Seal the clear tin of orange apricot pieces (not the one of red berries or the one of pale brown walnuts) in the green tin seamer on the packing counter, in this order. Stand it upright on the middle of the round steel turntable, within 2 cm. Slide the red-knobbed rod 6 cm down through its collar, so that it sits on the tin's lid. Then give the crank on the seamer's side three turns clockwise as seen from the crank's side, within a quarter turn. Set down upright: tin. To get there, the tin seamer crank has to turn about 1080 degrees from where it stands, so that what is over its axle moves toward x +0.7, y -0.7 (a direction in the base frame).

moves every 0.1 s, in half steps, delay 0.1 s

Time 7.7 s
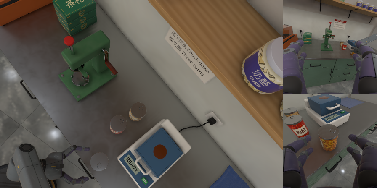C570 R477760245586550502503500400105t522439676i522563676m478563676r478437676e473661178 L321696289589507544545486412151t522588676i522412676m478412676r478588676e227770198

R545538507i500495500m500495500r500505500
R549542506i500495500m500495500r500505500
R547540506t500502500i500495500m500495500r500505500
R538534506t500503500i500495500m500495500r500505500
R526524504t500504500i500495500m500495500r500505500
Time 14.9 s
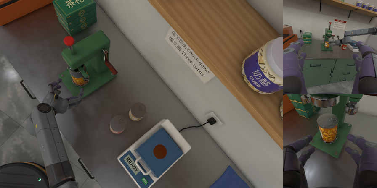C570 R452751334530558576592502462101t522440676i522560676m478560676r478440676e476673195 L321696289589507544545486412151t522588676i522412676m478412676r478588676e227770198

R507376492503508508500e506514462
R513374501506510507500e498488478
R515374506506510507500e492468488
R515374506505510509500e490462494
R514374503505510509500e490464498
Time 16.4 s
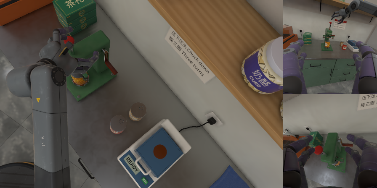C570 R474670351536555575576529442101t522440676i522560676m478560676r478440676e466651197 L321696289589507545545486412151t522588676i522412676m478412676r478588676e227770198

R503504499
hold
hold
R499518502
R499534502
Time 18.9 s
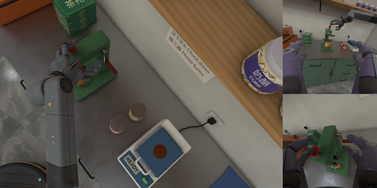C570 R475692352536551578575535443100t522440676i522560676m478560676r478438676e470659197 L321695288589507544545486412151t522588676i522412676m478412676r478588676e227770198

Rr500508501
hold
hold
R498506506t500508500i500491500m500491500r500511500
R497488501491500494500t500512500i500487500m500487500r500513500
R496486477498502499500i500487500m500487500r500513500
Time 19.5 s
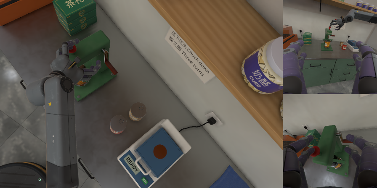C570 R474691353536552577574534443086t522447676i522553676m478553676r478442676e470658197 L321696289589507545545486412151t522588676i522412676m478412676r478588676e227770198

R496492449506506507500t500506500i500488500m500488500r500513500
R497512437512508513500t500507500i500488500m500488500r500512500
R497532441512508513500t500511500i500488500m500488500r500512500
R496548449510508513500t500512500i500488500m500488500r500512500
R495546457509510514500t500512500i500495500m500495500r500512500
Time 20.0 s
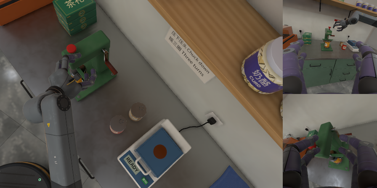C570 R474696338535548580567547442053t522462676i522535676m478535676r478462676e478675183 L321695289589507544545486412151t522588676i522412676m478412676r478588676e227770198

R498538467509508514500t500505500i500495500m500496500r500505500
R499532474510508513500t500505500m500497500r500504500
R502532477511508511500t500504499i500494499m500494499r500504499e502622490
R502534477509508510500t500502500i500499500m500499500r500502500e494610489 Le501500496
R505536476508508512500t500504499i500495499m500495499r500505499e489588485
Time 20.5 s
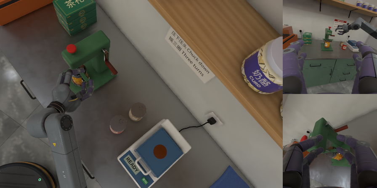C570 R473705331535545582557559443038t522471676i522529675m478528675r478470675e480702180 L321695289589507544545486412151t522588676i522412676m478412676r478588676e227770198

R511540478512512518500t500499501i500501501m500501501r500500501e485580477
R521550485517520528500e480578479
R532558495520526538500e480564490
R536552512516530541500e491532507
R538542528512532541500e502502529
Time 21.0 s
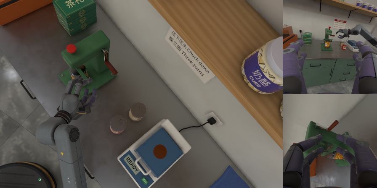C570 R479718327538543582529579446039t522470676i522529676m478529676r478470676e476724175 L321695289589507544545486412151t522588676i522412676m478412676r478588676e227770198

R538532541511532539500e511472539
R538526545510528536500e517444539
R538520541510522530500e512452535
R536514535508518524500e499500536
R529512535506516522500e487532549
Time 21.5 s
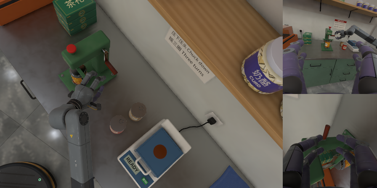C570 R490726338544549576488586451039t522470676i522529676m478529676r478470676e478718185 L321696289589507545545486412151t522588676i522412676m478412676r478588676e227770198

R530514540506516522500e481546555
R541518555509522527500
R551524567511526532500
R550532569508518523500
R549540562503508510500
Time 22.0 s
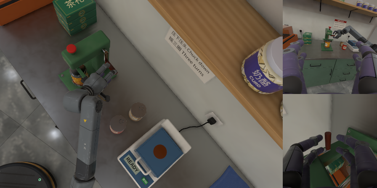C570 R502733354544555570456582463039t522470676i522529676m478529676r478470676e469731207 L321696289589507545545486412151t522588676i522412676m478412676r478588676e227770198

R547544555
R544546552
R537540542
R529528531
R516514515
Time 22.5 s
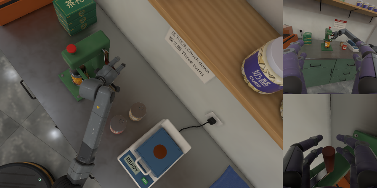C570 R512743367544556570454581464039t522470676i522529676m478529676r478470676e464733218 L321696289589507545545486412151t522588676i522412676m478412676r478588676e227770198

hold
hold
R501500498
hold
hold
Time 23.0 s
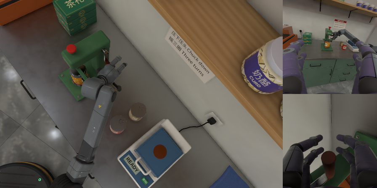C570 R514744368545556570455582464039t522470676i522529676m478529676r478470676e463733220 L321696289589507544545486412151t522588676i522412676m478412676r478588676e227770198

Rt500506500i500494500m500495500r500505500
hold
Rt500507500i500494500m500495500r500505500
Rt500506500i500494500m500495500r500505500
Rt500506500i500494500m500495500r500505500
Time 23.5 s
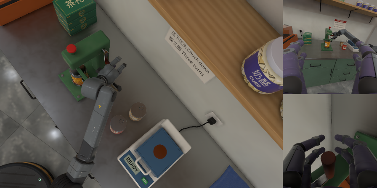C570 R514744368545555570455582464024t522478677i522522676m478523676r478476676e463733220 L321696289589507544545486412151t522588676i522412676m478412676r478588676e227770198

Rt500506500i500494500m500495500r500505500
Rt500506500i500494500m500495500r500505500
Rt500506500i500494500m500495500r500505500
Rt500506500i500494500m500494500r500505500
Rt500506500i500494500m500494500r500506500
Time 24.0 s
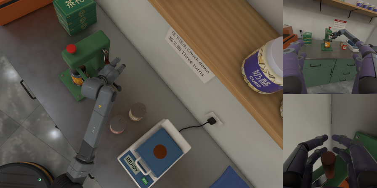C570 R514744368545555570455582464007t522487677i522514676m478516676r478483676e463733220 L321696289589507544545486412151t522588676i522412676m478412676r478588676e227770198

Rt500506500i500494500m500494500r500506500
Ri500494500m500494500r500506500
R492502493t500503499m500494499r500506499
R481506482i500497498m500498499r500502499
R464500466t500505498i500493497m500496498r500504498
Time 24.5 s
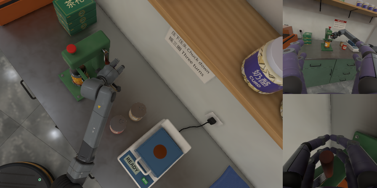C570 R512745367545555570455582464000t522492677i522509677m478508676r478491676e463733219 L321696289589507544545486412151t522588676i522412676m478412676r478588676e227770198

R446482451t500505498m500496498r500504498
R432452443i500493497
R424418442t500511495i500487494m500491496r500511495
R433388452t500517492i500481490m500484492r500517492e515478482
R455370467i500481490m500484492r500518491e506474511
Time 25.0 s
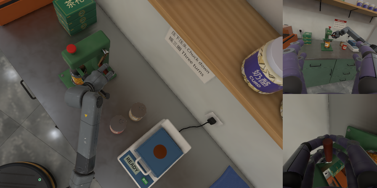C570 R498734354545556570455581464000t522493677i522507676m478508676r478491676e469732207 L321696290589507544545486412151t522588676i522412676m478412676r478588676e227770198

R486356492r500517492
R520358514m500476489r500510495
R552380537
R580410559
R593446571
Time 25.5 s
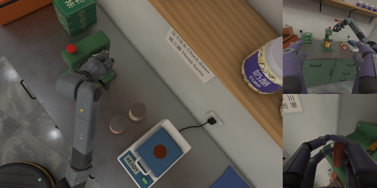C570 R501704357545556570455582463000t522495676i522508676m478513677r478500671e468724218 L320695289589507545545486412151t522588676i522412676m478412676r478588676e227770198

R594478573
R590508572t500513493m500479490 L500500500
R577534567t500506497i500489496m500489495r500500501e474454550
R572552558t500503498i500495498m500494497r500495502e477454543
R566570550t500503498e477458536
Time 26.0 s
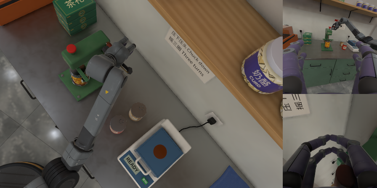C570 R523705375544556570455582464000t522494676i522508676m478511676r478497673e460711236 L320696289589507545545486412151t522588676i522412676m478412676r478588676e227770198

R556598543t500503498i500495498m500496498r500498500e477462532
R543642532e485502516
R522670520505502498500t500502498i500496498m500497499
R502644501
R468614472t500503498r500503499e547590424
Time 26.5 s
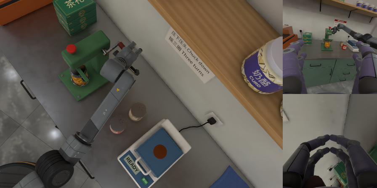C570 R532735381542560568451578461000t522492676i522508676m478508675r478490675e456709241 L321696290589507544545486412151t522588676i522412676m478412676r478588676e227770198

R444572457r500504499e560576395
R427548446m500498500e562538396
R421538443e557514393
R418528440t500507498i500493497m500494498r500508498
R408498434t500512495i500486493m500488494r500515494
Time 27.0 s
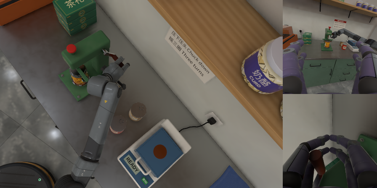C570 R517745368544557570453581464000t522492675i522508675m478507675r478489675e468717221 L321695289589507544545486412151t522588676i522412676m478412676r478588676e227770198

R397456428t500514494i500482491m500484492r500520491
R403418430i500481491m500486493
R418392440t500514494r500518492
R448378463i500482492
R476364484m500486493
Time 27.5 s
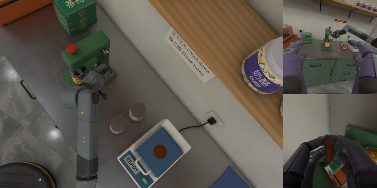C570 R495727352545556570454581464000t523494676i522507675m478510676r478497673e477710202 L321696289589507544545486412151t522588676i522412676m478412676r478588676e227770198

R507358509t500514493r500511494
R536364529t500514494i500480491m500476489r500506497
R568394550
R592432568r500507497
R597470575
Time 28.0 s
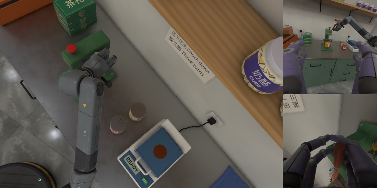C570 R503701359544556570455581463000t523494676i522508676m478513677r478500671e474708214 L320695289589507544545486412151t522588676i522412676m478412676r478588676e227770198

R594498571t500511494i500483492m500481491r500505497
R583522567t500504498i500492497m500491496r500496502
R572544558t500503498i500495498m500494497r500494502
R569560555t500503498
R562582546i500496498
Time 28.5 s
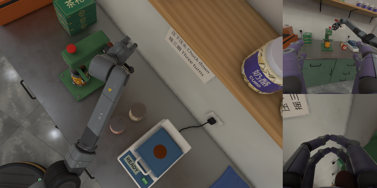C570 R525706376544555571455582464000t523493676i522508676m478510676r478493674e463704233 L320695289589507545545486412151t522588676i522412676m478412676r478588676e227770198

R550620537t500503498r500501500
R531658525t500502498
R509656510m500497499
R484624485t500503498
R453592462e560574407
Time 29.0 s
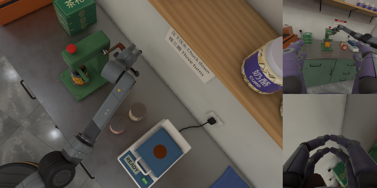C570 R532735381542560568451578461000t523492675i522508676m478508675r478490675e457705241 L321696290589507544545486412151t522588676i522412676m478412676r478588676e227770198

R435558451r500504499e564544392
R426546443m500497500e556524400
R422532442t500505498i500494497m500495498r500507498
R416512439t500511496i500487494m500489495r500514495
R404478432t500515494i500482491m500484492r500519492
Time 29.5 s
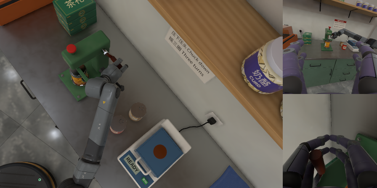C570 R515746367544557570453581464000t523492675i522507675m478506675r478489675e470715218 L321696289589507544545486412151t522588676i522412676m478412676r478588676e227770198

R397436428i500482492r500519492
R408402434i500481492
R432382450t499515494
R462372472
R491358494i500481491
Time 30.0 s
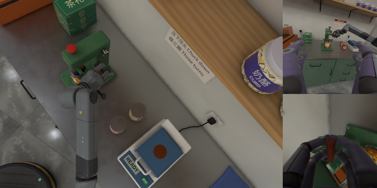C570 R495727352544556570454581463000t522494676i522507676m478510676r478497673e477708202 L321696289589507544545486412151t522588676i522412676m478412676r478588676e227770198

R522360520
R555378541i500479490m500476489
R583414563
R596452574t500514493
R594484571r500508496
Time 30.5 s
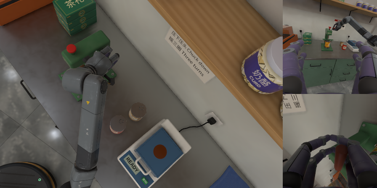C570 R506700362544556570455581464000t522495676i522508676m478512677r478499672e473706215 L320695289589507544545486412151t522588676i522412676m478412676r478588676e227770198

R590510567t500509496i500485494m500484493r500504499
R578532563t500503498i500494498m500494497r500495502
R571554556t500503498i500495498
R564568551t500503498
R555592541t500503498
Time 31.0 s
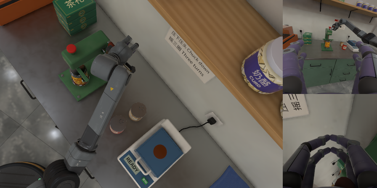C570 R527707378543556571454581464000t522493676i522508676m478509675r478493674e460700238 L320695289589506545545486412151t522588676i522412676m478412676r478588676e227770198

R543638532i500495498
R522664520t500502498i500496498
R500646500m500497499
R468616472t500504498m500497499e549580425
R442572456e563566400
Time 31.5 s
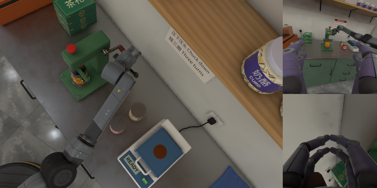C570 R531738381542560568451578461000t522492675i522508676m478508675r478490675e458706240 L321696290589507544545486412151t522588676i522412676m478412676r478588676e227770198

R432548448
R428540444r500504499
R425528445t500508497i500490496m500492497r500511497
R434514455t500513494i500483492m500485493r500518493
R446498468t500514494i500481491m500485493r500519492
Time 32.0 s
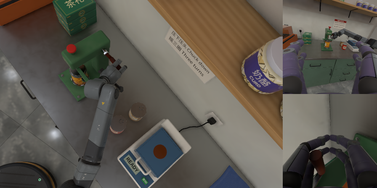C570 R515747366544557570453581464000t522493675i522508676m478505674r478490675e471715216 L321696289589507544545486412151t522588676i522412676m478412676r478588676e227770198

R464492482
R479494494t500514494
R488498497
Ri500481491
R492498499t500510495i500485493m500489495r500514494
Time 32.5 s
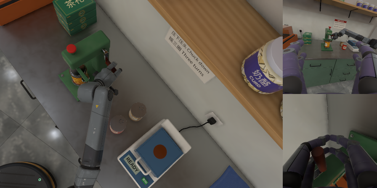C570 R510746363544557570453581464000t522494675i522507676m478505674r478490675e473715211 L321696289589507544545486412151t522588676i522412676m478412676r478588676e227770198

R502494505t500504498i500495498m500496498r500505498
R513490510t500499500i500501500m500501500r500499500
R519480501t500498500i500502500m500502500r500498500
R515470484t500490500i500509500m500510501r500490501
R492456454t500487500i500517500m500519501r500482501
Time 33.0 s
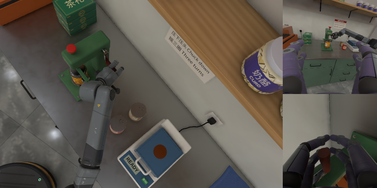C570 R513742363544556570454581464002t522490676i522511676m478509675r478487675e474714211 L321696289589507544545486412151t522588676i522412676m478412676r478588676e227770198

R470442428t500476500i500524500m500526501r500476500
R459430413t500473500i500527500m500528501r500473500
R455426407t500472500i500527500m500528500r500472500
R458430410t500473500i500527500m500528500r500472500
R461438418t500478500i500523500m500524500r500477500
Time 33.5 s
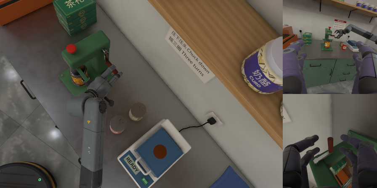C570 R503726343545555571455582465072t522454676i522545676m478545676r478452676e479704193 L321695289589507544545486412151t522588676i522412676m478412676r478588676e227770198

R471452437r500488500
R480468458
R488484480
hold
hold
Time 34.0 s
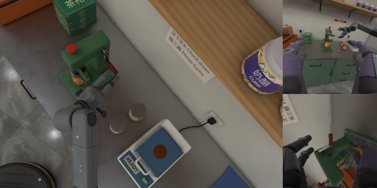C570 R497716330545555571455582465108t522436676i522564676m478564676r478435676e480694179 L321695289589507544545486412151t522588676i522412676m478412676r478588676e227770198

hold
hold
hold
hold
hold
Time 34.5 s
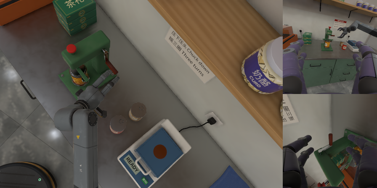C570 R497716330544555570454582464108t522436676i522564676m478564676r478435676e480694179 L321696289589507544545486412151t522588676i522412676m478412676r478588676e227770198

hold
hold
hold
hold
R500500500
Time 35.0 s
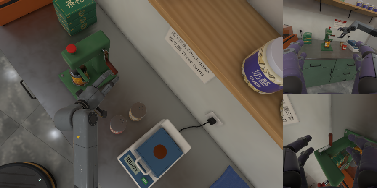C570 R498716330544555570454582464108t522436676i522564676m478564676r478435676e480694179 L321696289589507544545486412151t522588676i522412676m478412676r478588676e227770198

done
